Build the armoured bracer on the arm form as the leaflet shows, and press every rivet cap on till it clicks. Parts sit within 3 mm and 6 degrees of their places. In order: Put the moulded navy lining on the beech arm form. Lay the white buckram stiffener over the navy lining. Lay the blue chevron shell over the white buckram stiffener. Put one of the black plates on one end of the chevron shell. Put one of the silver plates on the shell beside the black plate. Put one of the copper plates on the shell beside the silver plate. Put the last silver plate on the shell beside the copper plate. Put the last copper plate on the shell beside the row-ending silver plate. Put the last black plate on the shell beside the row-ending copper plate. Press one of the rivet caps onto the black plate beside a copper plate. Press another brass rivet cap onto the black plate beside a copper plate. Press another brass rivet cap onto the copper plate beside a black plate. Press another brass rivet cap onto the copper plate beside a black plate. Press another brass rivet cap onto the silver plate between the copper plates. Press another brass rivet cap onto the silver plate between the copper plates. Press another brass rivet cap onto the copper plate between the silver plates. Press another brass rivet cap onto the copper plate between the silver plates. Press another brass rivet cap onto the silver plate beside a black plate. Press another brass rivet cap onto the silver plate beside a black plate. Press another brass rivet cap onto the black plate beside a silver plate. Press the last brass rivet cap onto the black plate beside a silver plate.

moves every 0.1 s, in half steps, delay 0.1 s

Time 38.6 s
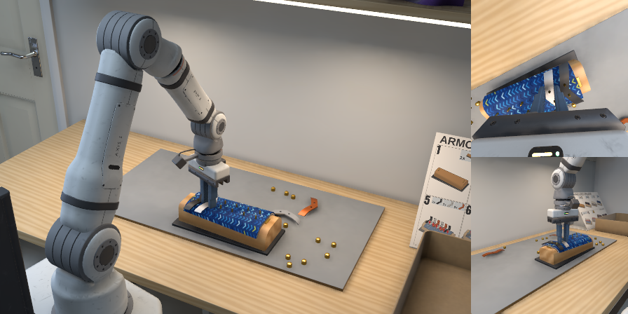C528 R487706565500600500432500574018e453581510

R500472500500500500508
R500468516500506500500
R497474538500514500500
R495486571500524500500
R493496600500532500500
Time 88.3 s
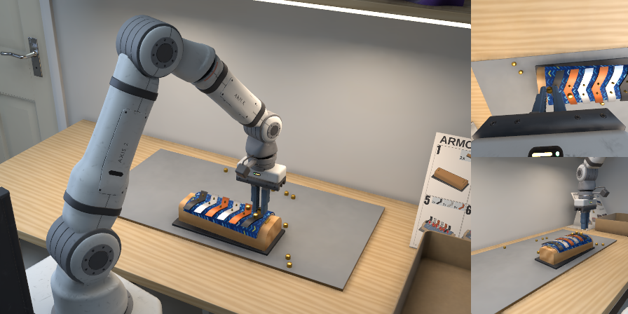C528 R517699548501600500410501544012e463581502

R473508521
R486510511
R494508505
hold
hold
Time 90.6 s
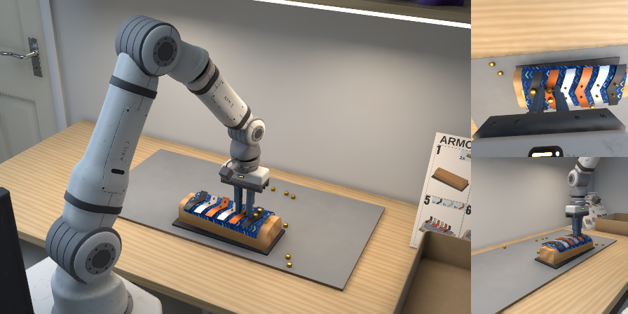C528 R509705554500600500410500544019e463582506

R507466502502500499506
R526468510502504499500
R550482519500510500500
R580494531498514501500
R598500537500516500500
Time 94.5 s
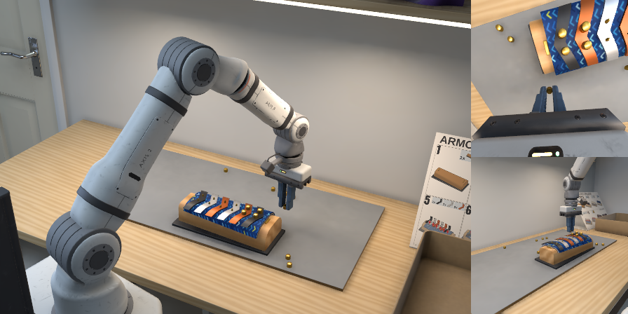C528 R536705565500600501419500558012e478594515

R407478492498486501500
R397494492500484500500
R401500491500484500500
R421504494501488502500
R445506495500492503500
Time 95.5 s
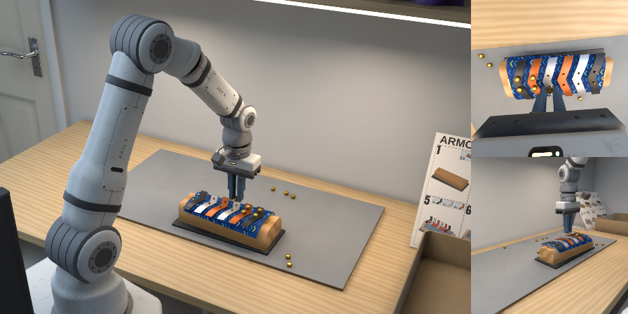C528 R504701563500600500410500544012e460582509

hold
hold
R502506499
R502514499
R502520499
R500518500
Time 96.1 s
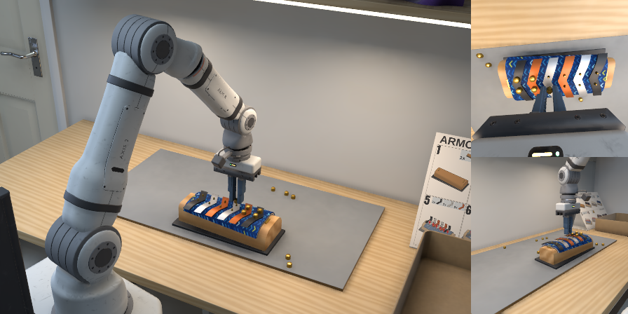C528 R505703563500600500410500544012e460583509

R500518500
R500516500
hold
R500514500500500500500
hold
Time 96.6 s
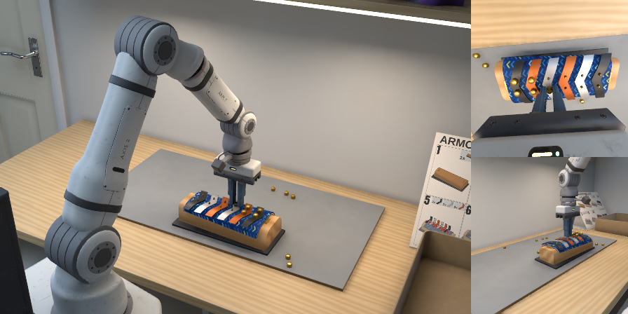C528 R505705563500600500410500544012e461584511

hold
R500506500
R500502500500500500510
R500500500500500500507
hold
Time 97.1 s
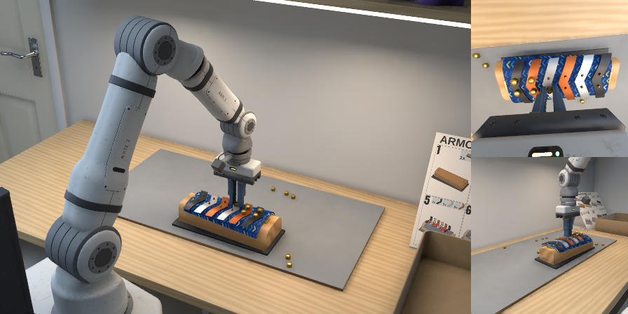C528 R505705563500600500410500544012e461584510

hold
R500496500
R502480496
R508464491500500500506
R528468465
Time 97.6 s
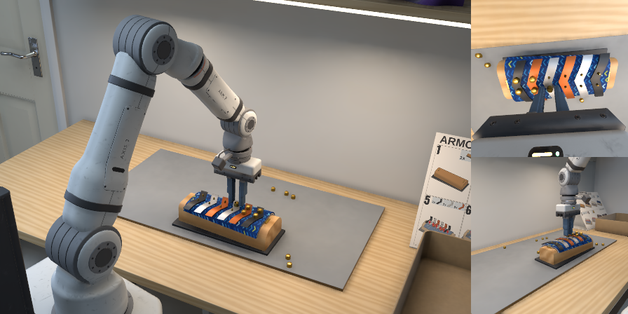C528 R505702563500600500410500544019e461583510

R551482439
R571494416
R581504405
R581514403
R578526405
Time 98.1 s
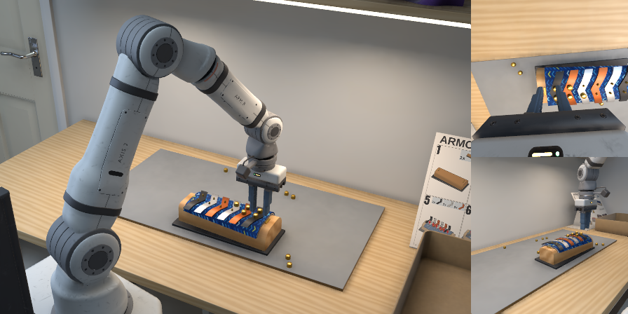C528 R521699544500600501410499544025e464581501

R571542413
R563556425
R544562450
R523558471
R508542488
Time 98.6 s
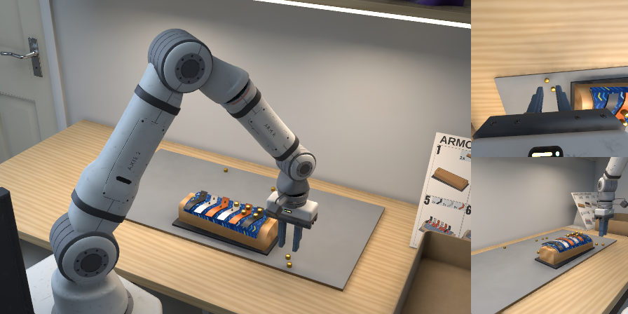C528 R537712525499600500410499544025e478586497

R502526496
R500512500
hold
hold
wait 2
R500514500
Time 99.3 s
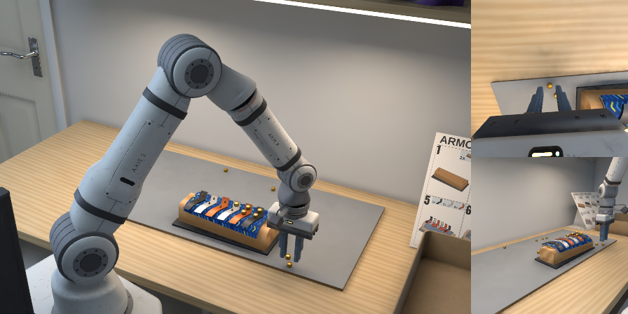C528 R537717524500600500410500544025e482589498

R500528500
R500528500
R498518501500500500475
R498508501
R500504500
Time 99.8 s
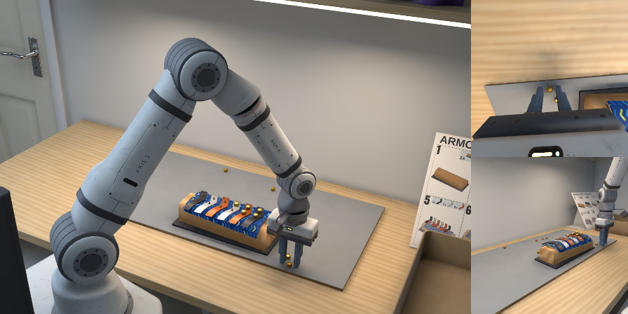C528 R537722524500600500410500544022e485591499

hold
hold
hold
R500498500
R498482501
R495460504
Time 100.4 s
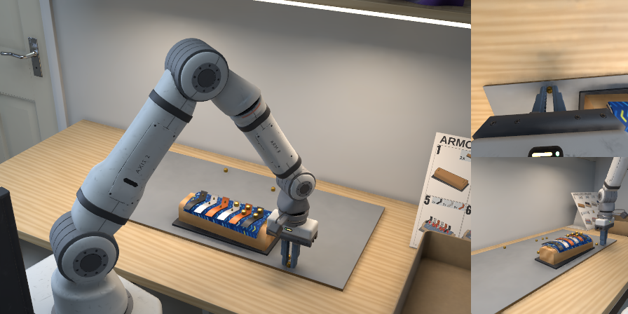C528 R537722524500600500410500544011e485591499

R484434515
R470418529
R450422547
R434438562
R423456574
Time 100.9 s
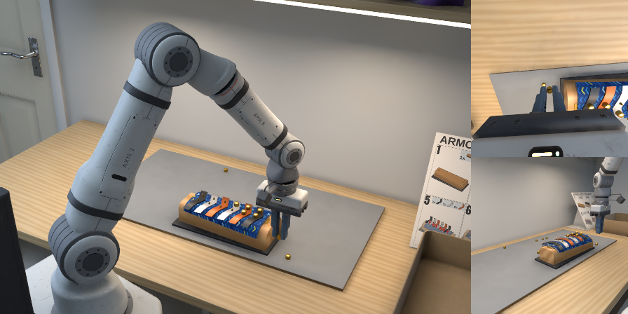C528 R529704532501600500410501544011e472583497

R415472580
R414484581
R418494577
R433502563
R451506544
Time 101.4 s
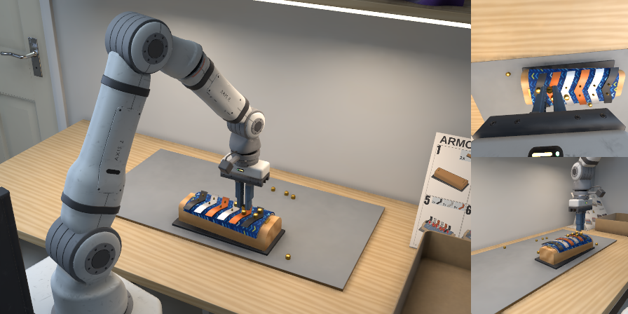C528 R508699552501600500410501544011e459580501

R471508525
R486510514
hold
hold
R500500500
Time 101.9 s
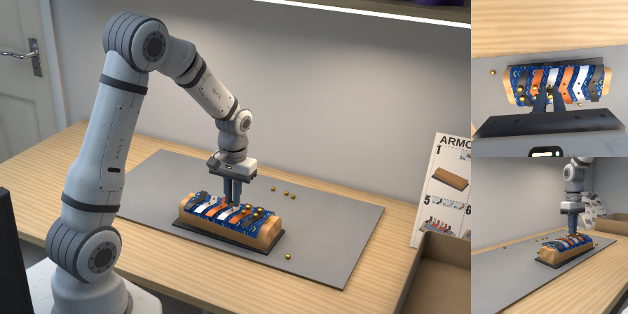C528 R502700557500600500410500544011e457580505

hold
hold
R500508500
R499516498
R499518498
R500516500
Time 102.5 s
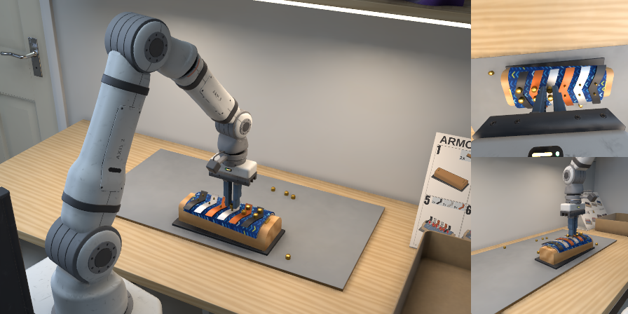C528 R502703557500600500410500544011e458581506

R500516500
R500516500
R500514500
hold
hold
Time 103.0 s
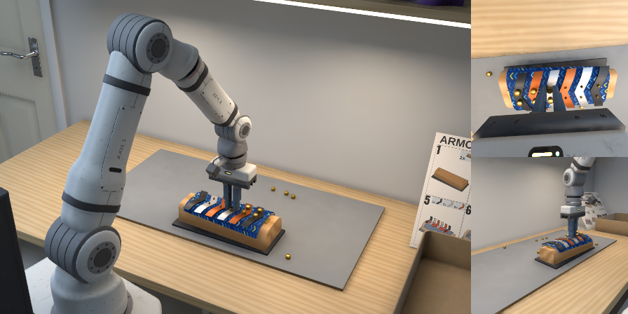C528 R502705557500600500410500544012e459581507

R500508500
R500502500498500501510
R500500500500500500507
hold
hold
R500496500
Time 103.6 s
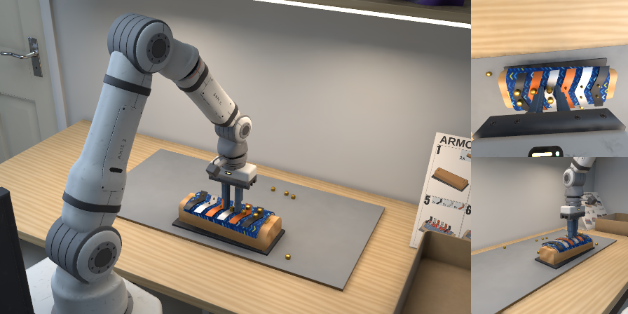C528 R502705557500600500410500544018e459582507

R501482502500498500500
R508466507500494500506
R530468528500484500500
R553480550500472500500
R574494574498458501500
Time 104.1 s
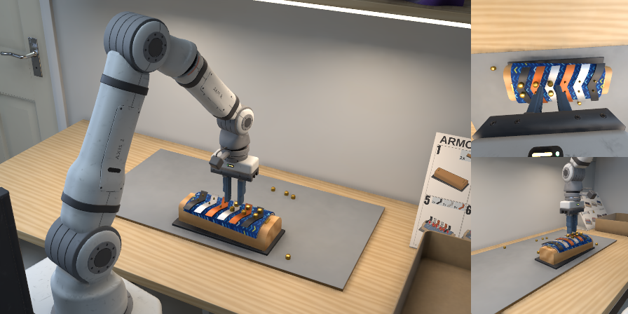C528 R504699560500600500408500539024e459581506

R585502585500450500500
R589508590500448500500
R588512589500450500500
R585520585502450499500
R585530581502452499500
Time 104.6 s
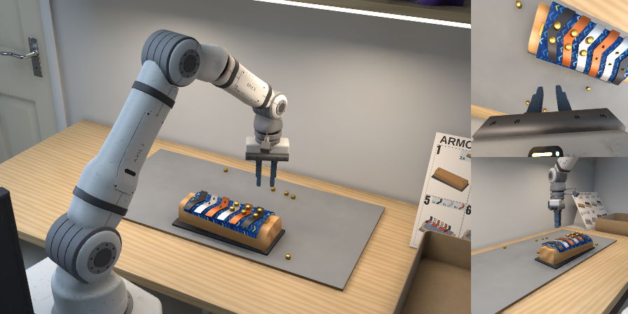C528 R526699581499600499400499497024e473595522

R575542573502456499500
R565554563502464499500
R545556544502474499500
R525552526502486499500
R511538511502494499500
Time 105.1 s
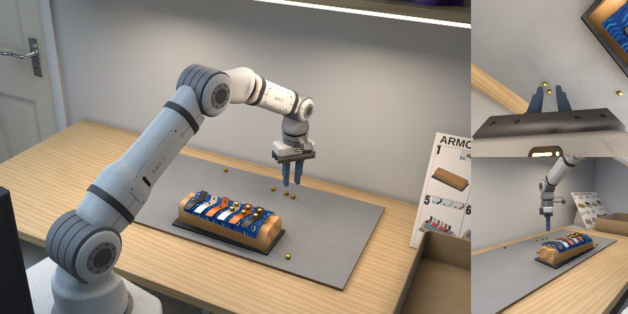C528 R544711599499600499408499462024e487617536

R502524503
R500510500
hold
hold
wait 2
R500514503
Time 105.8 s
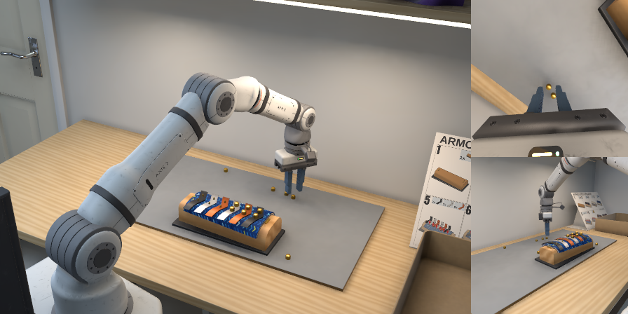C528 R546717600500600500409500459024e489621538

R502528506
R502530506
R500518503500500500475
R500506500
R499502498
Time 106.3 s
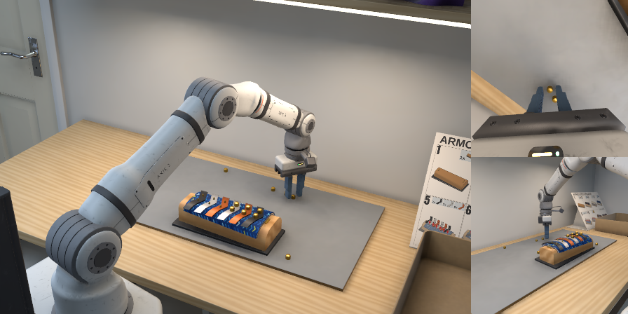C528 R546722601500600500409500459024e490624539

hold
hold
R500500500
R500498500
R499482498
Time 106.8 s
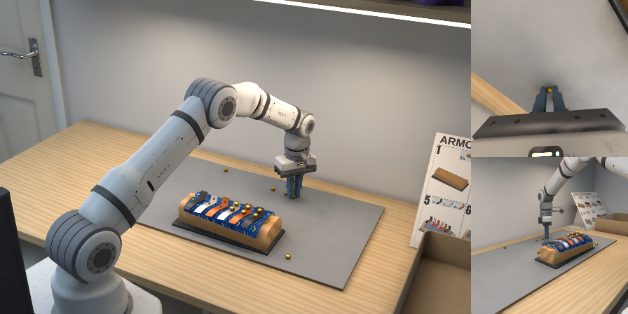C528 R546722601500600500409500459011e490624539

R493460495500504500500
R479436486502512499500
R462424474500518500500
R442426459500528500500
R427440446498538501500
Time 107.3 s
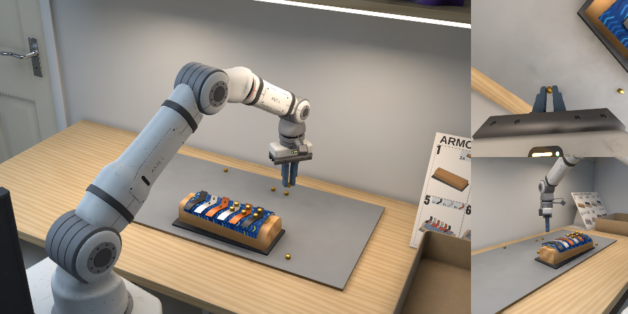C528 R540708597500600500405500469011e485614535

R415456437498544501500
R407468434498548501500
R401478430498550501500
R402486427498550501500
R405494432500548500500
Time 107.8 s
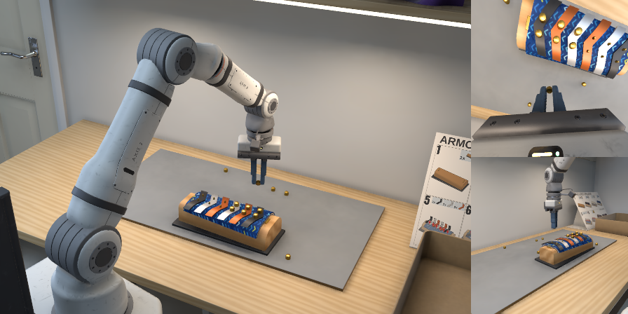C528 R517699580500600500401500511011e469592521

R413498439500546500500
R430502451498536501500
R451504464500524503500
R474508480500514503500
R486508488498508501500
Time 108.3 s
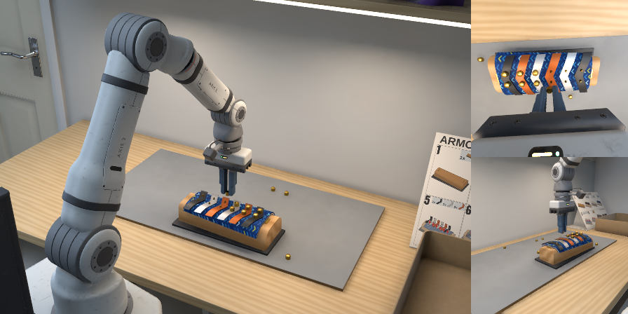C528 R498700567500600500409500542011e457582510

hold
R497502500
hold
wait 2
R501508502
R501516502
